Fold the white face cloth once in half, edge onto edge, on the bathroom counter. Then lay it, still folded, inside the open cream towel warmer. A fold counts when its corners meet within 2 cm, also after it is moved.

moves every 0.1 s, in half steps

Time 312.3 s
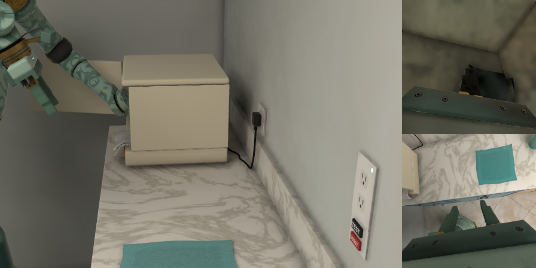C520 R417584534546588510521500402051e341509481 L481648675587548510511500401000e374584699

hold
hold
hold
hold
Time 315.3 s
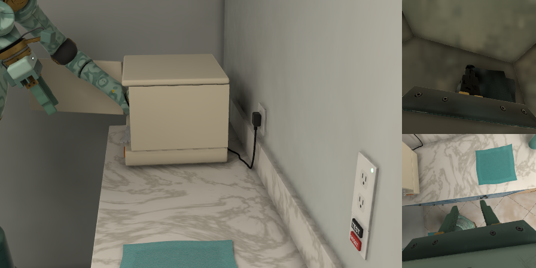C520 R417584534546588510521500402051e341509481 L488648684586548519522500402000e379584696

L485502526500488500500
L485502526500488500500
L487502521500488500500
L491502515
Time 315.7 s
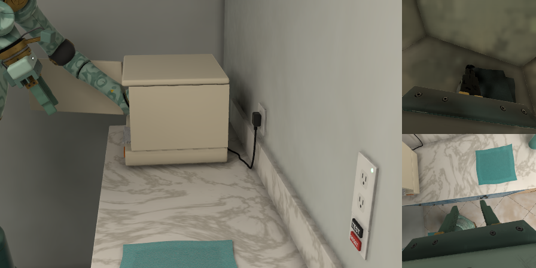C520 R417584534546588510521500402051e341509481 L485648689584548526530500405000e377585696

hold
L495502504
L494502502
L497498500
L498482494502504490500
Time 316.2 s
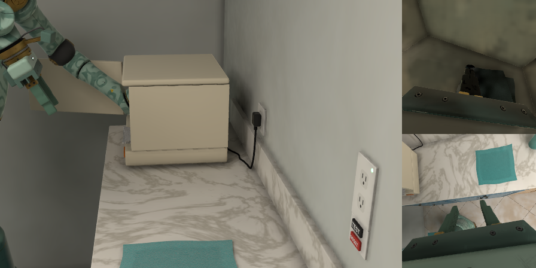C520 R417584534546588510521500402051e341509481 L486648689584547526530500404000e377585696

L497466487505510481511
L498468476503518479500
L500480466503526485519
L505490459501530492500
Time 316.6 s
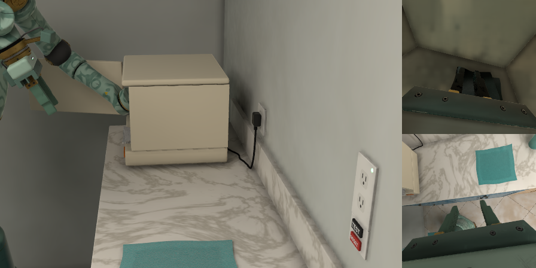C520 R417584534546588510521500402051e341509481 L486642683592536514515500401022e374585697

L508498457500530497507
L510502455500532500500
L513504453500532500500
L516506450500530503500
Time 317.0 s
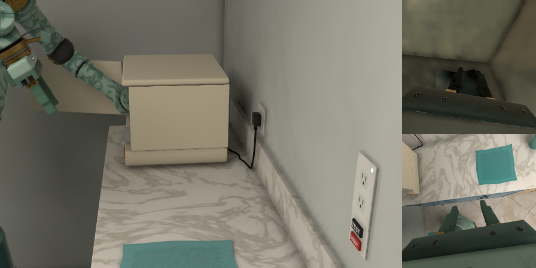C520 R417584534546588510521500402051e341509481 L490642672593536492492500400029e376584698

L516508448501530504500
L510504468500520503500
L501504489
hold
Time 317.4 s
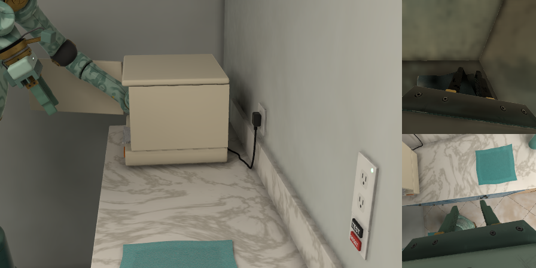C520 R418584534546588510521500402051e341509481 L492643666591537482480500402029e379585695

hold
L495502504
Le514516476
Le507524468
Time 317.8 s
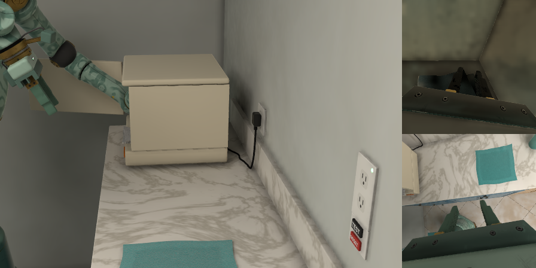C520 R418584534546588510521500402051e341509481 L492643666591537482480500402029e378586695

Le509524467
Le513518469
Le517514473
Le521510478
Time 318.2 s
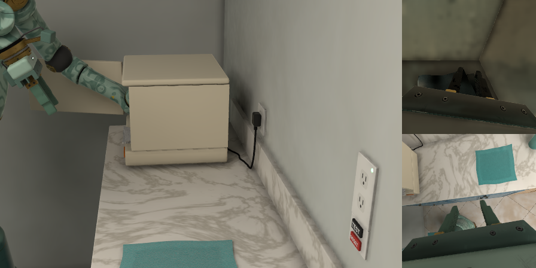C520 R417584534546588510521500402051e341509481 L492643667591537482480500402029e375590692

hold
hold
L497504500500500500495
L506506498501500502500
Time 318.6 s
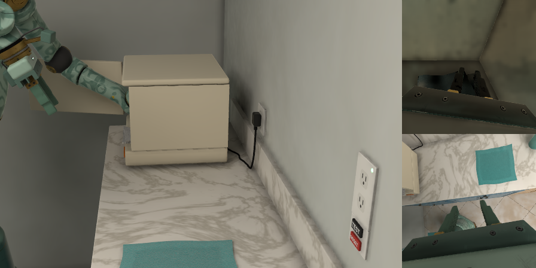C520 R417584534546588510521500402051e341509481 L492643666591537482480500402024e375590691

L515508496501502502500
L520510496503502503500
L519514495501502504500
L516516497501502507500
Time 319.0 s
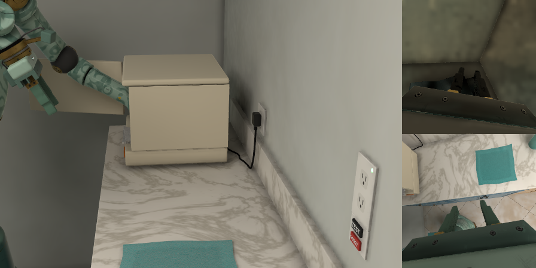C520 R417584534546588510521500402051e341509481 L497645665590540481479500402024e381590689

L510520497500500510500
L505512503
L498504504501500502500
hold
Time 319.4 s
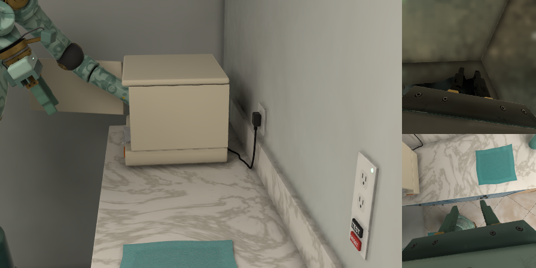C520 R418584534546588510521500402051e341509481 L499647665588543481479500402024e386587689

hold
hold
L496502501
L496504501498502501500
L494506499500506503500
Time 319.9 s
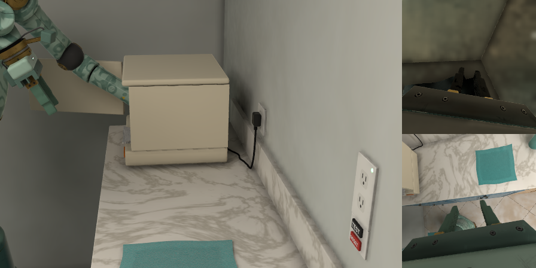C520 R417584534546588510521500402051e341509481 L499647665588544480478500402024e386587689

L494508499501508504500
L496510501502506506500
L494510502501504504500
L494508502500502503500
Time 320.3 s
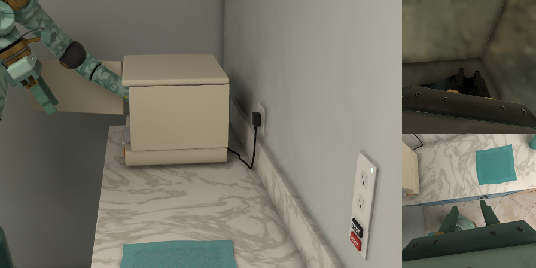C520 R417584534546588510521500402051e341509481 L499649665585547477474500404023e387586689

L493508501
hold
hold
hold
L493506501
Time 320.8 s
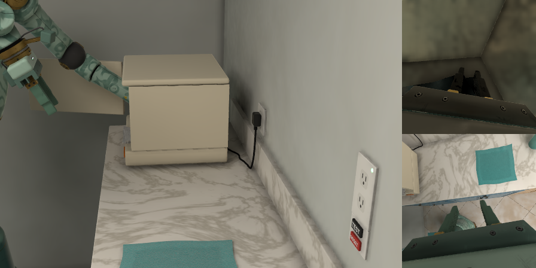C520 R417584534546588510521500402051e341509481 L499649665585547477473500404024e387586689

hold
hold
L494508502498500501495
L494506502498498501500
L494506499498496501494
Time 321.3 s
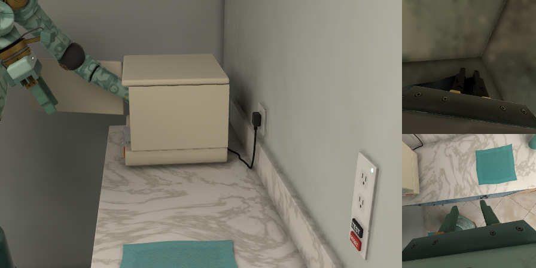C520 R417584534546588510521500402051e341509481 L499649665585546477474500403019e387587688

L496508501500494500500
L494506502501492502496
L493506501500492503500
L494506502498492501497
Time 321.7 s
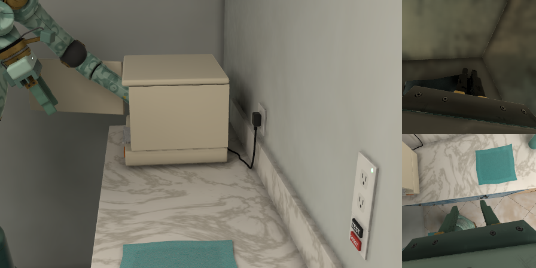C520 R417584534546588510521500402051e341509481 L499649665586547481479500402009e389585690

L494506502498492501500
L494508502500492500495
L494508502500492500500
L494506502500494503500
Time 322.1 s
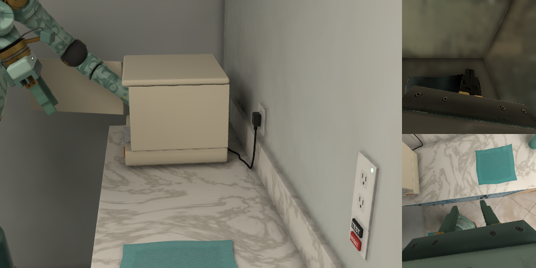C520 R417584534546588510521500402051e340509481 L499649665588546486485500401000e389584690

L494508502500496503500
hold
L494506502500498500500
hold
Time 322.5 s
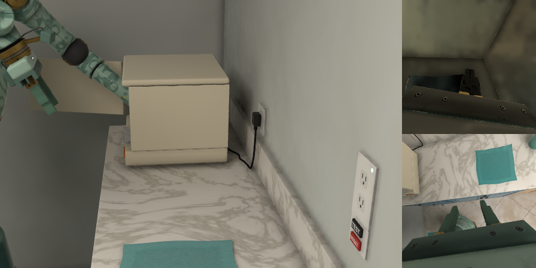C520 R417584534546588510521500402051e341509481 L499649665588547488486500401000e390583690

hold
L491494502499500496500
L487486503498498491520
L481484502498498491500
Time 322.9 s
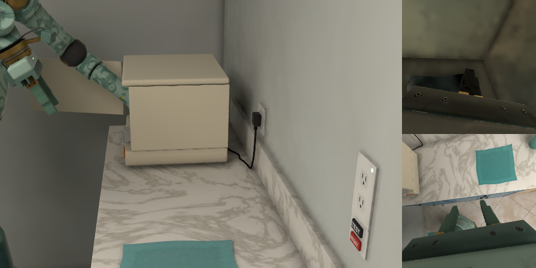C520 R418584534546588510521500402051e341509481 L498648665589544488487500401012e387585691

L476484502498500491532
L474488503498500491500
L474492503
L483494501500498497500
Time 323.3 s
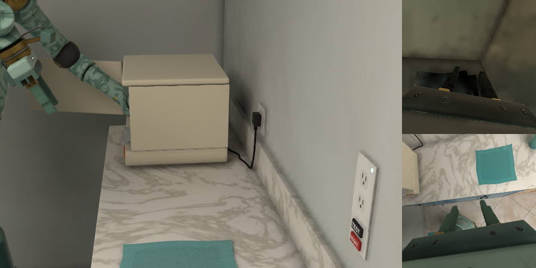C520 R417584534546588510521500402051e340509481 L494645665591539488487500401044e381586693

hold
hold
hold
L507500499502512499491
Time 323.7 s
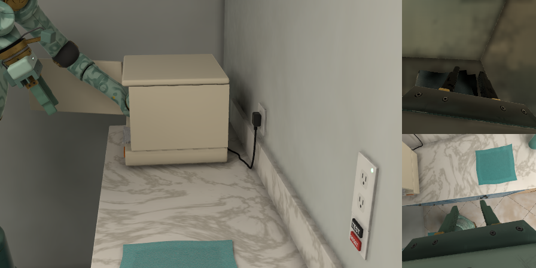C520 R417584534546588510521500402051e341509481 L493644665592538489488500401044e381586693

L517498496506524498482
L516504494508526501500
L512512495508522504494
L508518494507520505500
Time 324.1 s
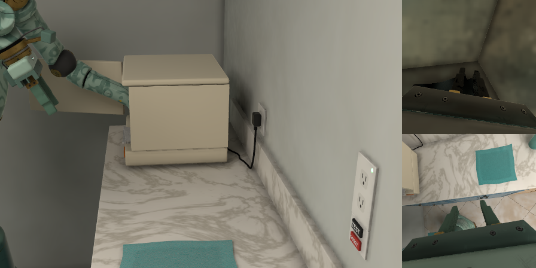C520 R417584534546588510521500402051e341509481 L498645664588540475471505404020e380593684

L505516493507516505500
L502508499504510505500
hold
hold
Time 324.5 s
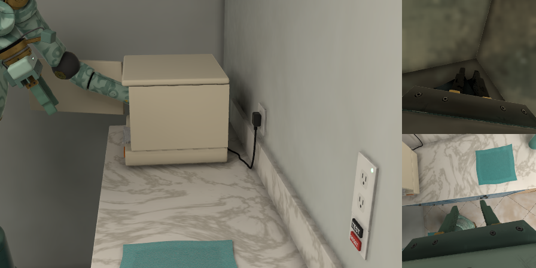C520 R418584534546588510521500402051e341509481 L499647663585543469463507407020e383593682

hold
L496500501
hold
L496504498500498500500
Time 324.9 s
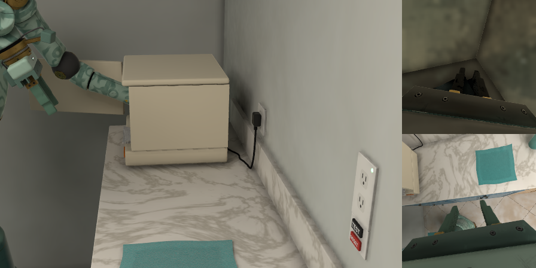C520 R417584534546588510521500402051e341509481 L499647663585543469463507407020e383593682

L497508497501498502500
L497512497503498503500
L497512500502498506500
L496512501
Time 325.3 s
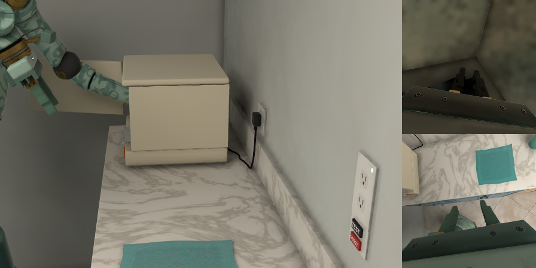C520 R417584534546588510521500402051e341509481 L500649663584545471464507407020e385592682

L493512501
L493510501501500502500
hold
L493512501
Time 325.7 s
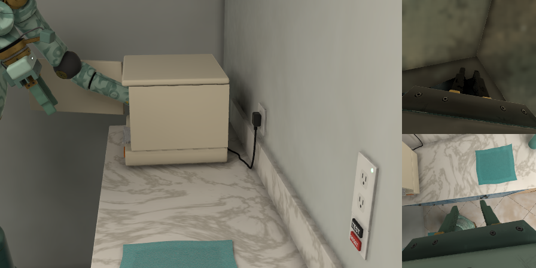C520 R417584534546588510521500402051e341509481 L500649663584545471464507407020e385592681

hold
hold
hold
L493512501503500503494
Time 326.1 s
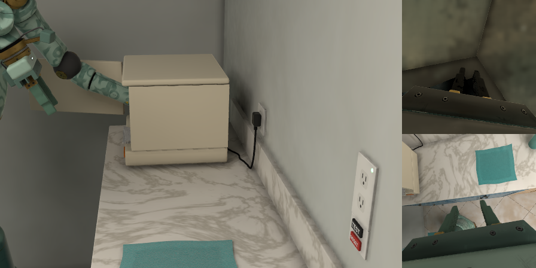C520 R417584534546588510521500402051e341509481 L500649663584545471464507407020e385593681

L492510499504502505500
L492510499505502506496
L492512499505502503500
R497502503 L490512498507502502497
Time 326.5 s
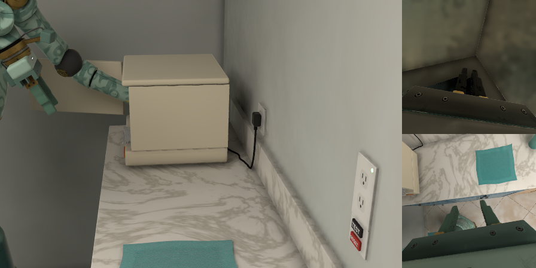C520 R417584534546588510521500402051e341509481 L499650662584547471463509408011e386591683

L490512498508502501500
L490510498507502499497
L489512496507502499500
L490512498507502499500
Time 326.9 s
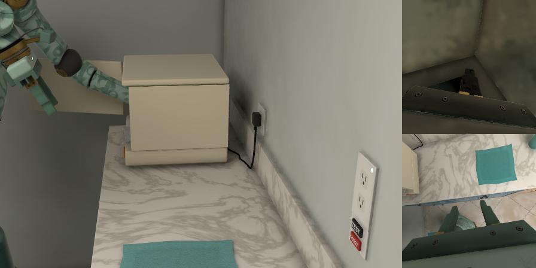C520 R417584534546588510521500402051e340509481 L499650662584547472462514408000e385591683

L489512496507502499500
L491512495507502499500
L491512495507502502500
hold
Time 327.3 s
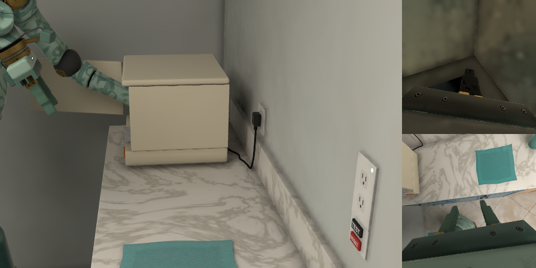C520 R417584534546588510521500402051e340509481 L499650661585546474462520410000e385591684

hold
L492512499500500503500
hold
hold
